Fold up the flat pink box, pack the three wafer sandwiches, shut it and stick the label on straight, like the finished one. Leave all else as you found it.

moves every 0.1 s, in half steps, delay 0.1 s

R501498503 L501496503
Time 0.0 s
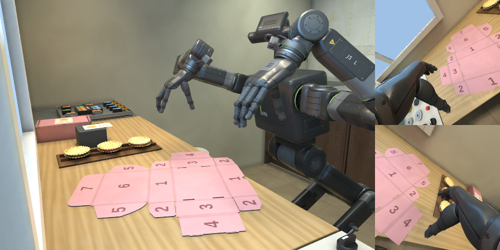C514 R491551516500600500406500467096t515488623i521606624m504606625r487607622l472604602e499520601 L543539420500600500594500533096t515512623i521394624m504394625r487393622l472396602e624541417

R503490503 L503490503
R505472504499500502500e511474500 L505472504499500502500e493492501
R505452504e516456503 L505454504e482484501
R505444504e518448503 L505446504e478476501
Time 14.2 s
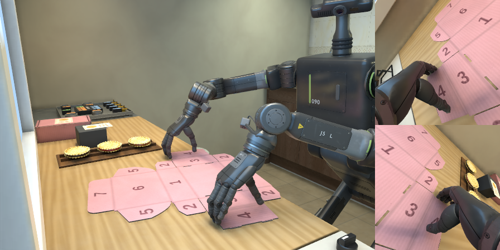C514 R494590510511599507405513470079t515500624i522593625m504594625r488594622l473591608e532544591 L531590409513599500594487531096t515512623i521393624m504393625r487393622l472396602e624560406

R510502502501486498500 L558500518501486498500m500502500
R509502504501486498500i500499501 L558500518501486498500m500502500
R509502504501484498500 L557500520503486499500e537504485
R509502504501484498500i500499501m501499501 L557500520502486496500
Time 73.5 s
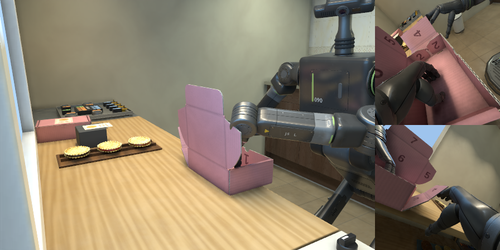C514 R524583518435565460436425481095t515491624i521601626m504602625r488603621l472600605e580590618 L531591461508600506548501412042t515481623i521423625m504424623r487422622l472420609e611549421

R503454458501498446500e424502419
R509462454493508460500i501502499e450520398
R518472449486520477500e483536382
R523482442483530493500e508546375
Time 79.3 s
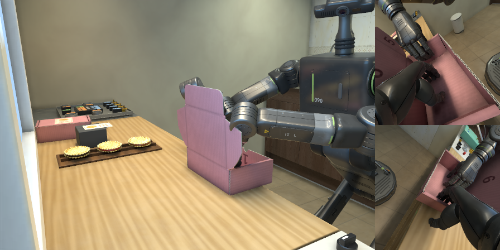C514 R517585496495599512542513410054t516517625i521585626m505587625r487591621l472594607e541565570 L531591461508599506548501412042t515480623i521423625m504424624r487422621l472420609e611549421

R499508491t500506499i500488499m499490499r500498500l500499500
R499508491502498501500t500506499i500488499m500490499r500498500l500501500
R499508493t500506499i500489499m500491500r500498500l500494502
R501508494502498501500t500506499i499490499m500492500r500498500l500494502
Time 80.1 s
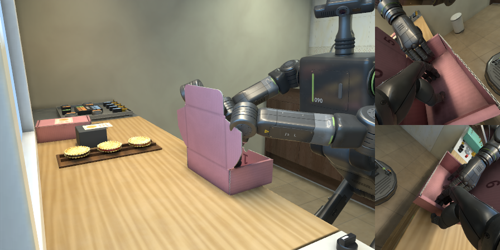C514 R518587492495599512546513412025t516529622i521569624m504570624r488586621l473588609e542565567 L531591461508599506548501412042t515480623i521423625m504424624r487422621l472420609e611549421

R500508496t500503499i500494499m500496500r500498500l500499500
R500508496t500505499i500494499m500496500r500498500l500499500
Rt500508498i500494499m500496500r500498500
R499506497t500510498r500498500l500499500
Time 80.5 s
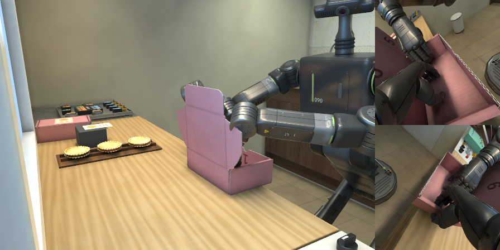C514 R518587491494599511547513413022t516529623i521565624m504566625r488583621l473586609e542565566 L531591461508599506548501412042t515480623i521423625m504424623r487422621l472420609e611549421

Rt501512497i499494499r500498500
Rt501513496i499493499m500496499r500497500l500499500
Rt501515496
Rt501516495i500492498r500497500l500499500
Rt501517495i500491498m500495499r500497500
Rt501518495r500497500l499499500
Rt501520494i499490498m500494499r500497500l499499500
Rt502521493i499489497m500493498r500497500l500499500
R498506499t502523492i499488497r500497500l500498500
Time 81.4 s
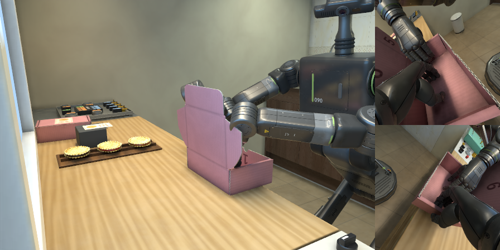C514 R518587491494599511547513413021t516529623i521564625m504566625r488575621l473584609e542565566 L531591461508599506548501412042t515480623i521423625m504424623r487422621l472420609e611549421

R498504499
Rt502525491i500487496m500492498r500497500l500498500
R498502499t502526490m500492497r500496500l500498500
Rt502527489i500485495m500491497
R498500499t503528489m500490497r500496499l500498500
Rt503529488i499484495r500496499l500498500
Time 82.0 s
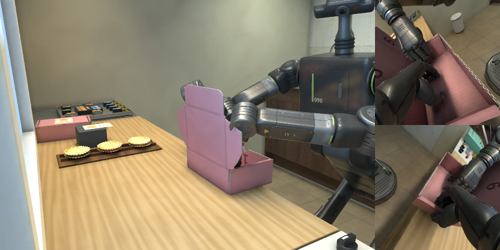C514 R518587491494599511547513413019t516530623i522564625m504565625r488571621l473581609e542565566 L531591461508599506548501412042t515480623i521423625m504424623r487422621l472420609e611549421

hold
Rt503531486i499484494m500490496r500497500l500498500
Rt503531486i499483494m500491497l500498500
Rt503531485m500491497r500498500l500498500
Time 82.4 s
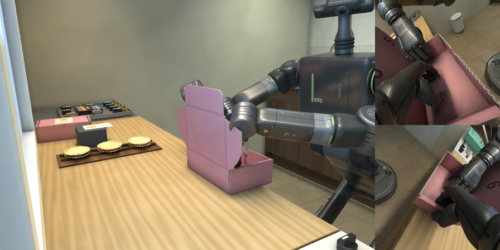C514 R518587492494599512547514413011t516534622i522559624m504560624r488567621l473578609e542565566 L531591461509599506548501412042t515481623i521423625m504425623r487422621l472420609e611549421

Rt503531485i499485494m500492497r500497500l500498500
Rt503530485i499486495l500498500
Rt503531484i498485494m501493497r500497500l500498500
R505498489t503533483r500497500l500498500
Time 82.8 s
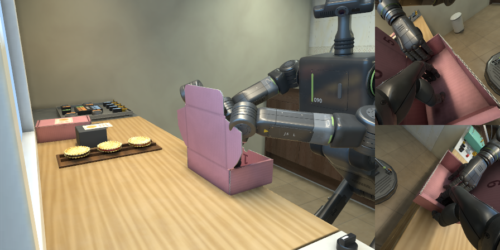C514 R518587492494599512546514412004t516537622i522556624m504557623r488563621l473576609e542565566 L531591461509599505548501412042t515482623i521423625m504425623r487422621l472420609e611549421

R505500489500498500500t504534482i498484493r500497499l500497500
R503502488t504535481m500493497r500497499
R502506490t504535480i500483492m500492497r500497499l500498500
R500506489r500498500l500498500
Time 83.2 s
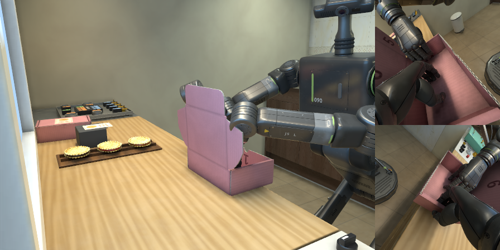C514 R518587492494599512547514413004t516538622i520556624m504557624r488560620l473573609e542565566 L531591460509599505548500412043t515482623i521423625m504426623r487422621l472420609e611549421

Rl500498500
R499504491500498500500r500499500l500498500
R501502492
R501500492r500499500l500498500
R501498492
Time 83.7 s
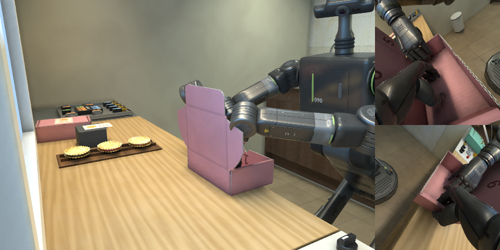C514 R518587492494599512548513413004t516538622i520556624m504557624r488558620l473570609e542564565 L531591460509599505548500412043t515483623i521424625m504426623r487422621l472420609e611549421

hold
R499496491r500498500l500498500
R501494492
hold
Rl500498500
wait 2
R499502493r500498500l500498500
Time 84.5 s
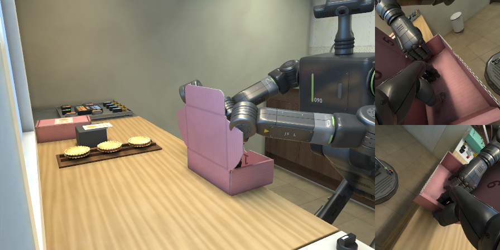C514 R518587492494599512548514413004t516538622i520556624m504557624r488557620l473566609e542564565 L531591460509599505548500412043t515483623i521424625m504426623r487422621l472420609e611549421

R498510495t502526487i500487494m500494497
Rt500510497i500495499m500498499r500499500l500499500
R498506495t500499500i500501500m500501500r500501500l500502500
Rt500499500m500502500r500502500l500503500
R497502497t500499499i500502499m500502500r500503500l500504500
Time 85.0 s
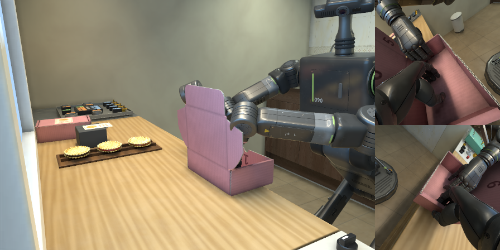C514 R518587491494599512548513414007t517535623i520557625m504558624r488557621l473566609e542564565 L531591460509599505548500412043t515482623i521423625m504426623r487422621l472420609e611549421

Rt499499499i500503500m500503500r500503500l500504500
R501490498501500503500t499498499i500504500m500503500r500504500l500504500
R503466497512500507500t499492501i500508501m500508501r500508500l500507500
R504438495522500514500t499491502i500508501m500508501r500508501l500504500
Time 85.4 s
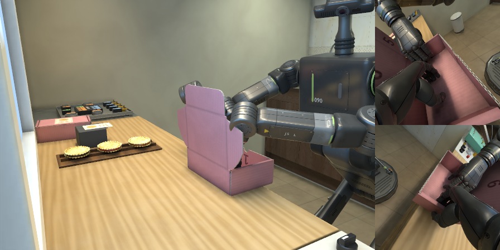C514 R517587491493599513548514414014t516533622i520561624m504561624r488562620l473571609e541563564 L531591460509599505548500412043t515482623i521423625m504426623r487422621l472420609e611549421

R507422494537500520500t499494502l500501500e473414460
R506422501547500527500l500497500e472392460
R501438513555500530500i501501500r500501500e478384465
R494460524555500530500e487394470
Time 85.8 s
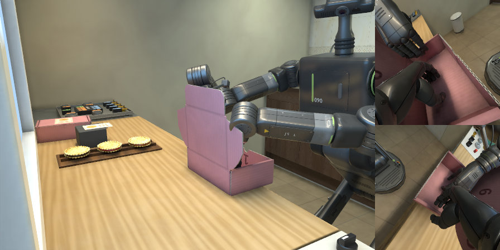C514 R518572492479590538544544421028t515525624i520568625m504568625r488569621l473573609e536544557 L531591460509599505548500412043t515482623i521423625m504426623r487422621l472420609e611549421

R492492523537500520500e493436486
R494514513516500509500i500501500e496478498
R497526507e498500510
R498524506e497500512
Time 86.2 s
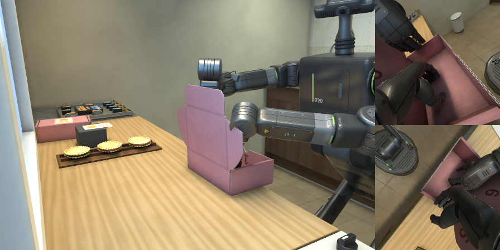C514 R516570496469577556537564433028t515525624i521569625m504567625r488569621l473572609e535536556 L531591460509599505548500412043t515482623i521423625m504426623r487422621l472420609e611549421

R496528509t500499500m500503501e496502514
R493534512m500506502e496506514
R492532514m500508503r500502501e497508512
Ri500508502m500511504r500504501
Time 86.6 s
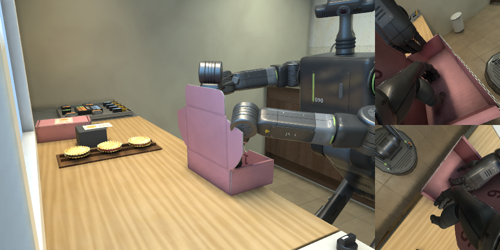C514 R517572495468578554537563432023t515524624i521563623m504561622r488566620l473572609e535534557 L531591460508600505548501412042t515481623i521423625m504425623r487421621l472420609e611549421

Ri500510503m500513505r500505502
Ri500511503m500514506r500506502
Ri500512503m500516506r499506502
R492530514i500513503m500516506r499506502
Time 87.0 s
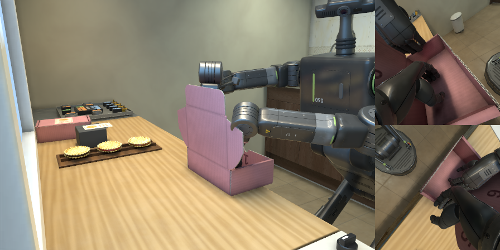C514 R517572495468578553537562431024t515524624i521563624m504563623r488567621l473572609e535534558 L531591460508600505548501412042t514481623i521423625m504425623r487421621l472420609e611549421

Ri500514502m500517505
Ri500514502m500518505r499505501
R493516510i501515502m500518505r500505501e500496500 L507528499497500501500
R496486505i501515502m500519504e500470496 L507526499491498511500
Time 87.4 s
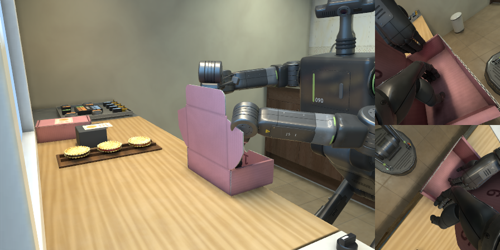C514 R516571496468578553537562431026t515524624i521565625m504565624r487569622l473572609e535534558 L531591460508600505548501412042t514481623i521423625m504425623r487422621l472420609e611549420

R499474497497496492500i501515502m500518504e498472499 L508524497487494520500
R502480490480488481500r500499499e496496514 L511522496485494524500
R504496486464480467500i500497500m500505501r500497499e496524531 L512510492487494520500i499498501m499497501
R500508489454476461500i499490499m500491498r500497499 L513488490t500505501i499497501m499496500r500498500l500497500
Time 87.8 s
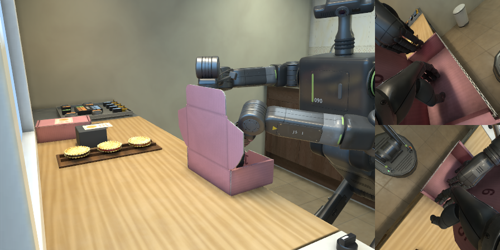C514 R517568495473584546546554429043t515524624i522580627m504583629r487572622l473572609e534532561 L532591460493600497551501414043t515481623i522423625m504423625r487422621l472420609e618550415

R499518491454476461500t500503500i499489498m500488497r500496500l500498500 L513456490t500507501i499496501m500495500r500496500l500495500
R499526493460480467500i500492499m500488497 L512420497500500500500t500506501i500497500m500495500r500495500
R502538494471486477500t501500500i500497499m500496498l500498500 L523400497t500504500e507452483
R504552500t501507499i500494499m500497499 L534398486500496500500e519450476
